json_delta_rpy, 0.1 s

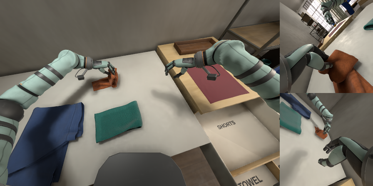R 537 -156 892, 9 25 -96, 31 91 26, 30, tips 12 18 104, 18 61 105, 3 61 105. L 610 163 828, 12 -40 -91, -25 87 -41, 3, tips 12 -28 105, 18 -44 106, 4 -43 108. Base. Head 0 42. Camera 213 0 1233, 54 0 -84, 0 -100 0

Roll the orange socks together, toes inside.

{"left": {"position": {"x": -1.6, "y": 4.3, "z": -0.9}, "rotation": {"roll": -1.9, "pitch": -0.6, "yaw": 0.7}, "grip": 0.00}}
